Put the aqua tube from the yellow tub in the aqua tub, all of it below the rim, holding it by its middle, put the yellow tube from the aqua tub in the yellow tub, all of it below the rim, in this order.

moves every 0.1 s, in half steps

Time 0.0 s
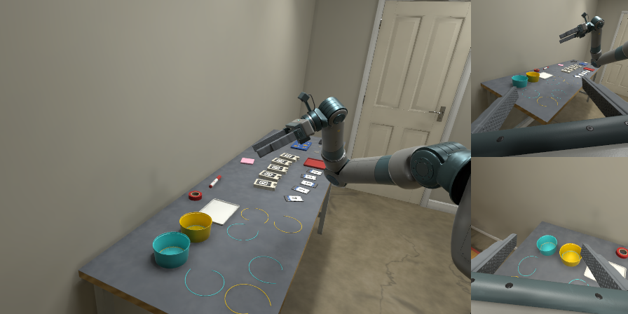C521 R521582471414550486498523597128e612615521 L528605320486507599595473515128e617625242

R503498498500500500460 L503498498
R494508494502502499460
R480528487502506496460
R456556477503510491460
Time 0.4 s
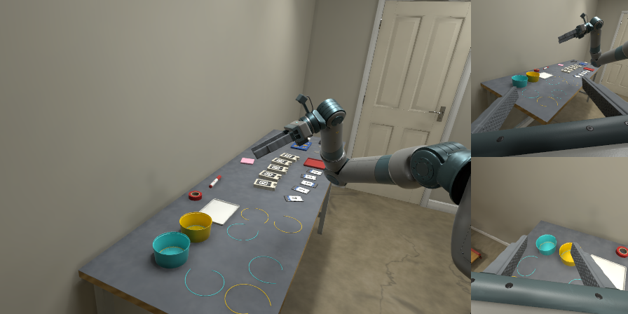C521 R520584470415551487499522597087e611614521 L528605320486507599595473515128e617625241

R435584466504514485460
R427596462508516483468
R431592464508516483500
R437584467507514486500e448402515
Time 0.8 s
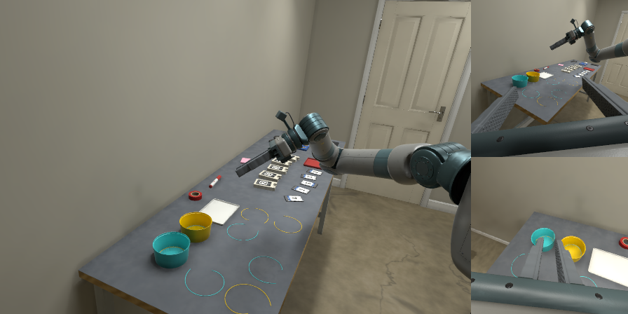C521 R507600464420560498510518598024e606605523 L528605320486507599595473515128e617625241

R445574472505514489500
R456564477503512491500
R462554482503510491500e447476485
R463550484503508491500e441536462
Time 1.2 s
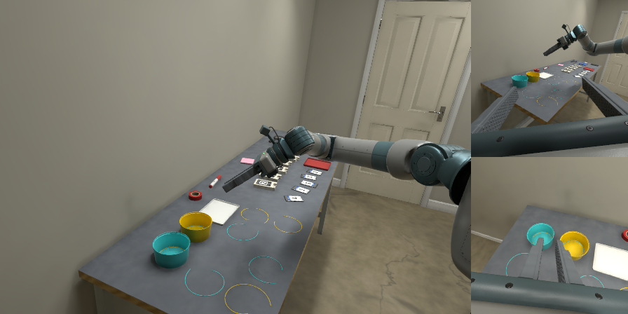C521 R498611460424564505518515597024e597592524 L528605320486507599595473515128e618625241

R458556480503510491500e433578442
R444574470506512487500
R427594459506516484500e403596401
R418606451508518483500e399592387
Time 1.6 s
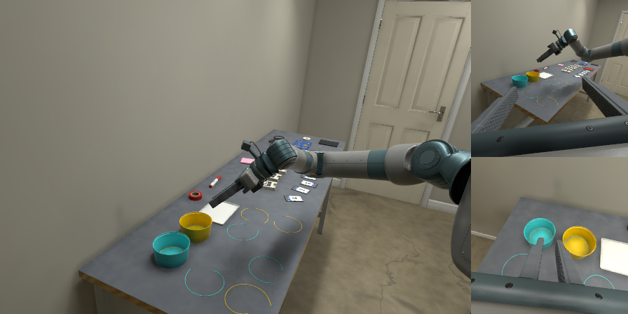C521 R488625456430570512527510596024e585606513 L528605320486507599595473515128e618625241

R415608451509518482500 L502498499
R421602454508518483500e415562390
R432590459507516486500e427528412
R446572469507514488500e440506434
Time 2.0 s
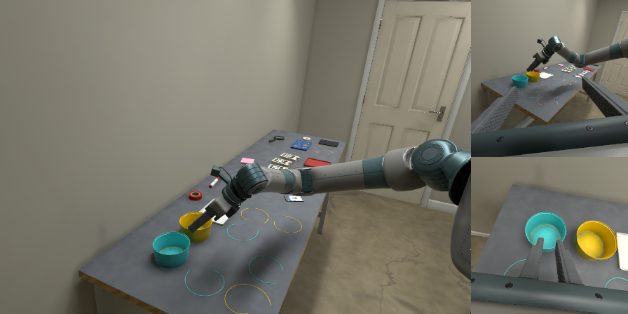C521 R475642448439576522537503593024e570617496 L528605320486507599595473515128e617625241

R462552479504510492500e456500452
R479528490
R492512496
L504498499
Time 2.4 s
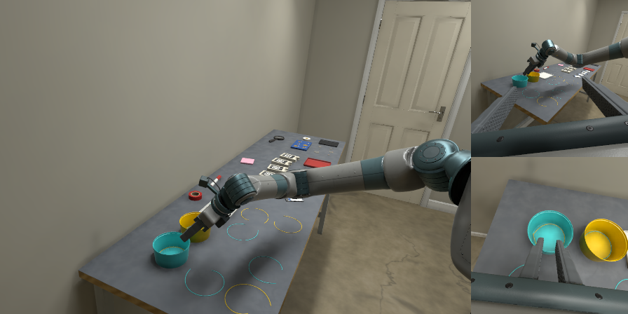C521 R471647446442578525540500592024e565617490 L528605320486507599595473515128e618625241

R502498499500500500500
hold
R502498499
hold
hold
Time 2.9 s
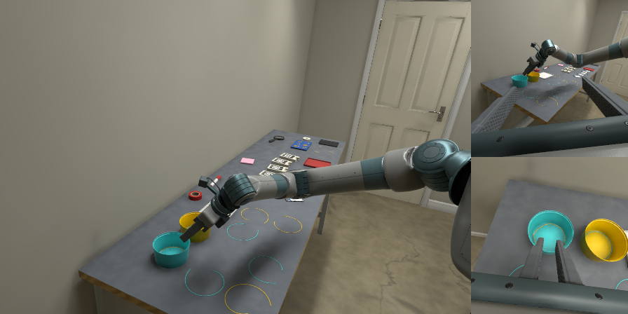C521 R470647446442578525540500592024e565617490 L528605320486507599595473515128e618625241

hold
R506496501
hold
hold
hold
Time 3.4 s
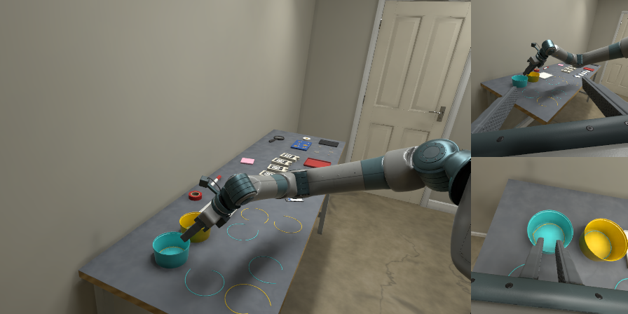C521 R471647446442578525540500592024e565617490 L528605320487507599595473515128e618625241

R501500504496506493500e491488497
R501502512490510488500e483474499
R499504520484518479500e478472493
R499508524481522474500e476480485
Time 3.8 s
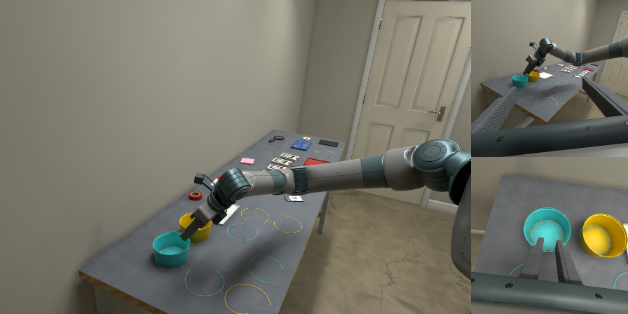C521 R470648449450583524546502589024e563614490 L528605320486507599595473515128e618625241

R499510527478526471500
R499510527475528469500
R500510526475528469500e470472479
R500508526475528469500e469466482
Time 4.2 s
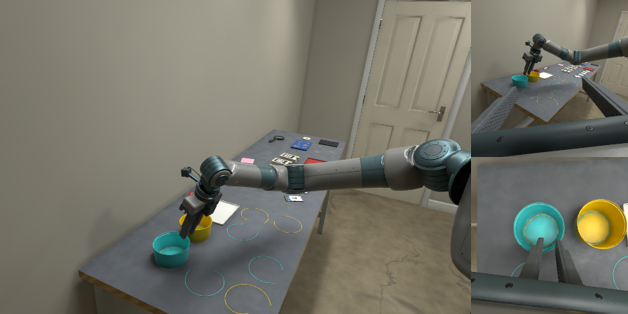C521 R470650453467593519559504581024e559611487 L528605320486507599595473515128e618625241

R500508526476526468500
R499506527476526468500
R498506526475526469500
R499508524476526471500
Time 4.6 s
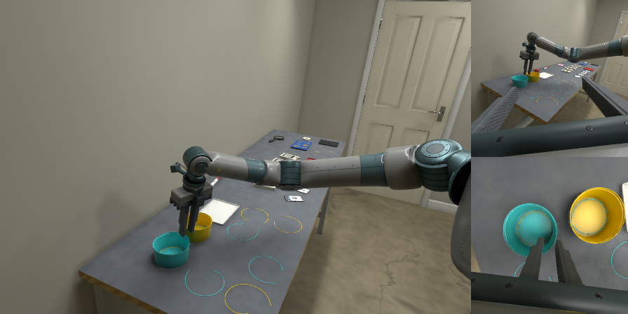C521 R469652458490599507572503569024e554606484 L528605320486507599595473515128e618625241

R500524519482522476500
R502544513489516483500
R503566508494510492500
R502576503
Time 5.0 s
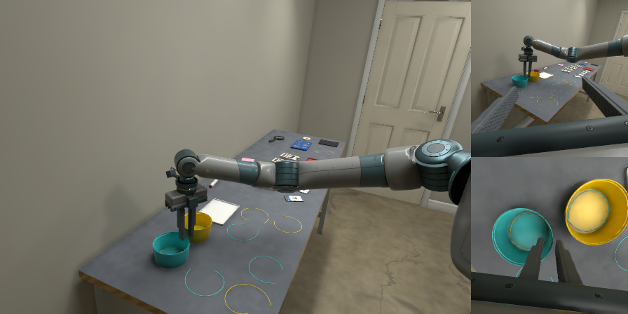C521 R469660460500600500579500562024e551605479 L528605320486507599595473515128e618625241

R503574501
R503560501
R503536501
R503518498
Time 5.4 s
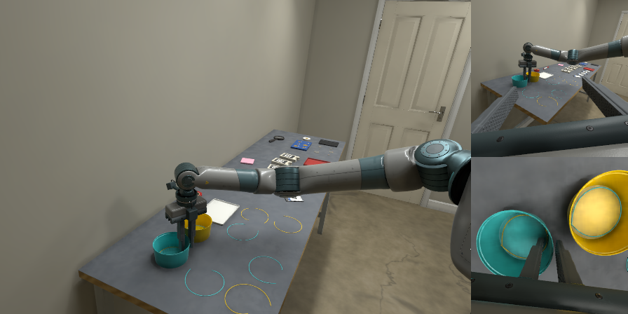C521 R469670460500600500579500561024e552609478 L528605320486507599595473515128e618625241

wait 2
R502496499
hold
R503498501
R503500501
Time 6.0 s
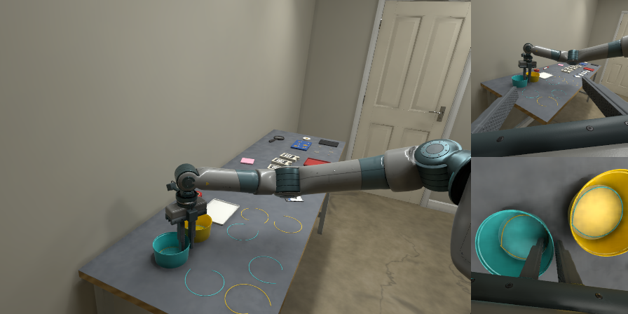C521 R469671460500600500579500562024e553610478 L528605320486507599595473515128e618625241

R503502501
R502504499
R503506498
R503506498
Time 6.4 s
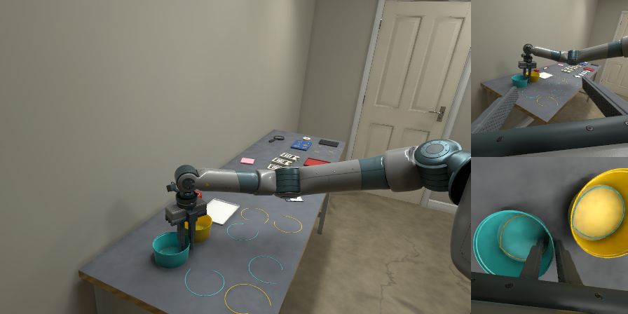C521 R469672460500600500579500562024e553610478 L528605320486507599595473515128e618625241

R503504498
R503504498
R502504499
R503506501
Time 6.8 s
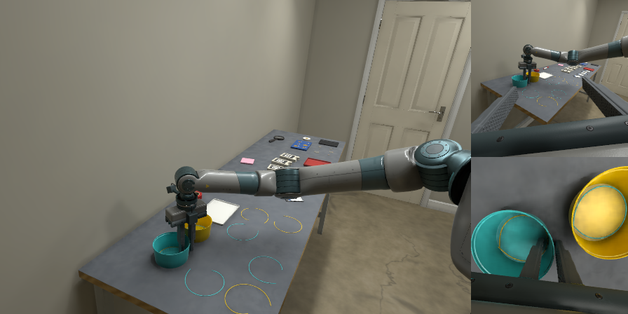C521 R469673460500600500579500562024e553611478 L528605320486507599595473515128e618625241

R503506501
R504508499
R503498501
hold
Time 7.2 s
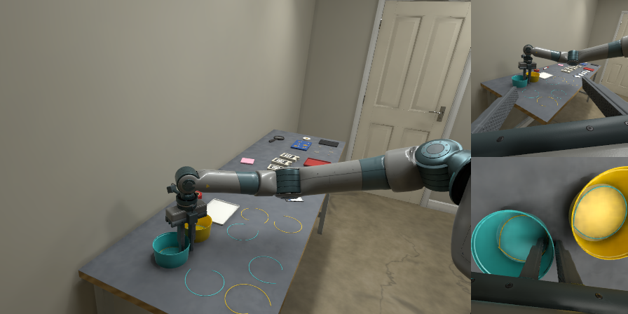C521 R469673460499600500579501562024e553611478 L528605320486507599595473515128e618625241

hold
hold
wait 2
R504498499500500500489
hold
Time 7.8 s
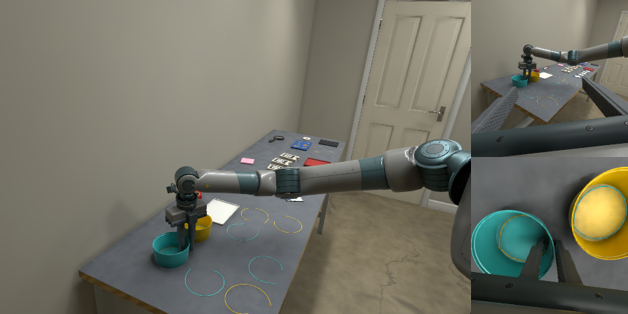C521 R469673460500600500579500562015e553611478 L528605320486507599595473515128e618625241

hold
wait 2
R506498501
R507496503
R509496503
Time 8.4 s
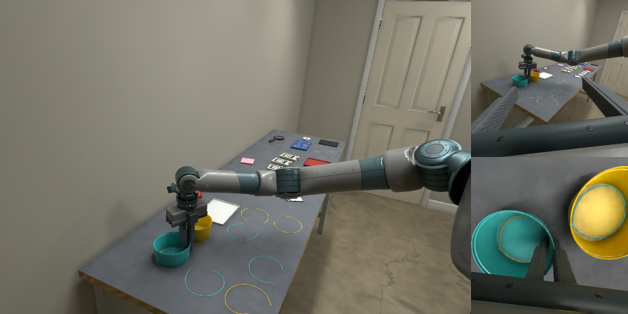C521 R469673460500600500579500562013e553611478 L528605320486507599595473515128e618625241

R511492505
R511488505
R512476507
R512464507
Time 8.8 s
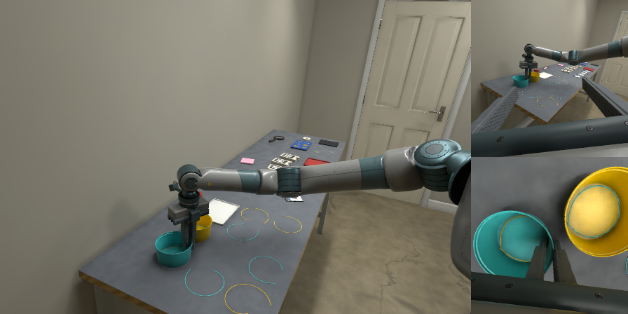C521 R471671462500600500579500562013e554611480 L528605320487507599595473515128e618625241

R513452508
R514446507
R516446509
R516450509
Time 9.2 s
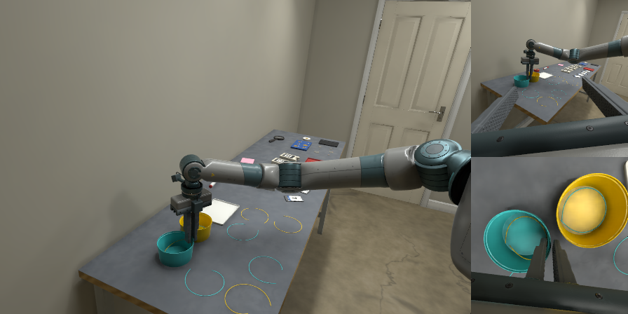C521 R472664463499600500579500562013e555608483 L528605320487507599595473515128e618625241

R514458507
R512466507
R511476505
hold
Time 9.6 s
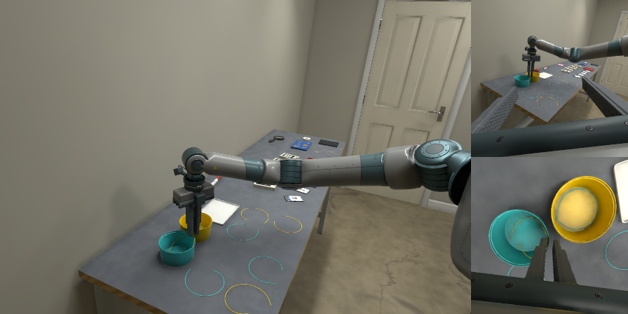C521 R474658464500600500579500562013e556606486 L528605320486507599595473515128e618625241

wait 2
R502496499
hold
R502496499500500500497
hold
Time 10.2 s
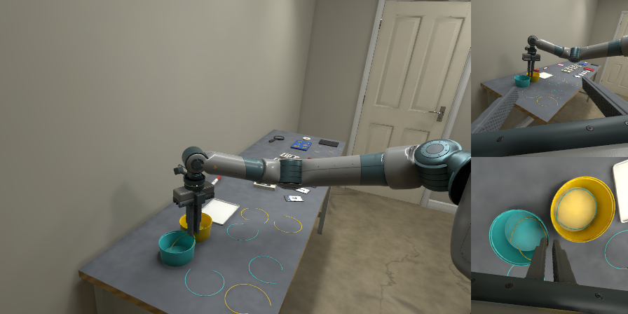C521 R474658464500600500579500562010e556606486 L528605320486507599595473515128e618625241

R503498498500500500497
hold
R503496498500500500497
R501482497
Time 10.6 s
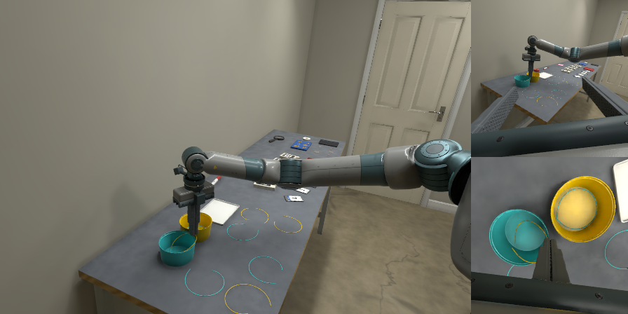C521 R474658464500600500579500562001e556606486 L528605320486507599595473515128e618625241

R497462495
R493438490501500502500e477464491
R492418484504500502500e476444497
R493400478511500509500e479428509
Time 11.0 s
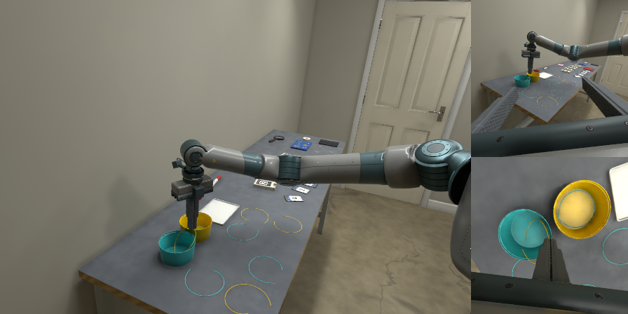C521 R473650463499600500579500562001e554601486 L528605320486507599595473515128e618625241

R498392475519498514500e485416517
R512404478520492516500e495424525
R527426480516484513500
R544458483509472511500
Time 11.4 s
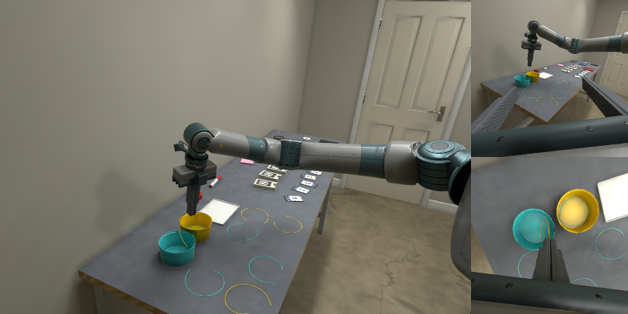C521 R473634459491599511576500565000e553589490 L528605320487507599595473515128e618625241

R558482486506462508500
R567498489503458505500
R572504489502456503500
R572504489502454503500
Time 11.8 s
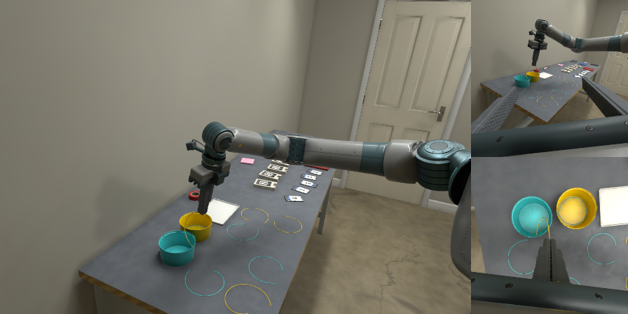C521 R482632457485598512562501578000e560588499 L528605320487507599595473515128e618625241

R573506487502454503500
R570504487502454503500
R570504487502456503500
R560504489502460503500
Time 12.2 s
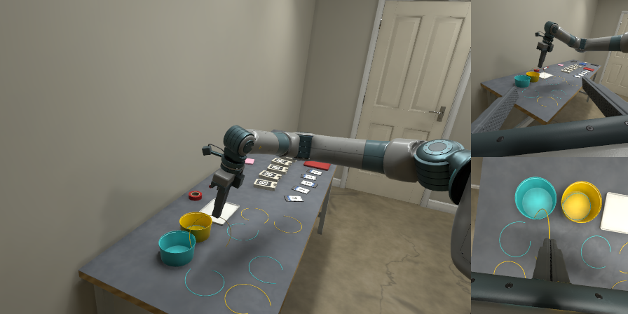C521 R495633455479597508537500593000e568587508 L528605320487507599595473515128e618625241

R549502491501468502500
R533502495500480500500
hold
R508498497
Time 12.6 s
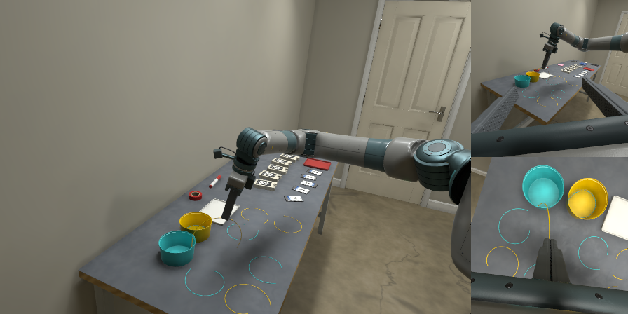C521 R501634454477597506523500597000e573585512 L528605320487507599595473515128e618625241

hold
hold
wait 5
R501482497
R499466498
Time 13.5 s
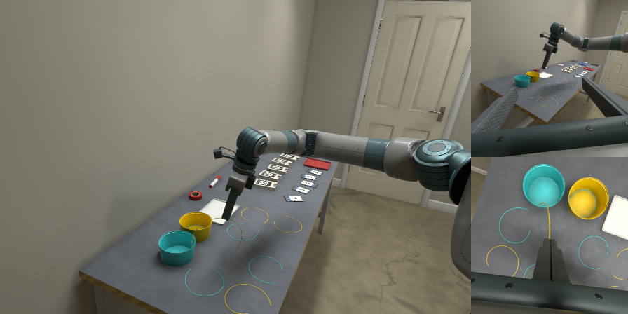C521 R501634454477597505523500597000e573585512 L528605320486507599595473515128e618625241

R496452498
R496452498
R499466498
R501480497
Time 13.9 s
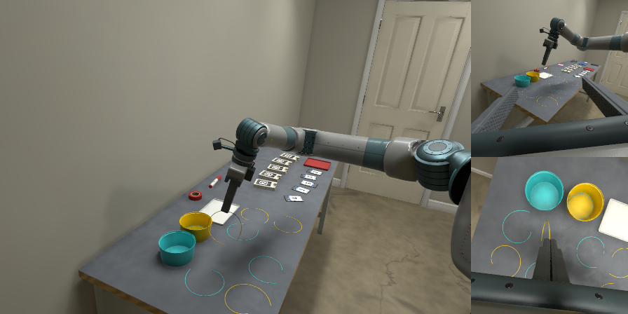C521 R500627454477597505523500597000e571584511 L528605320486507599595473515128e618625241

hold
hold
hold
hold
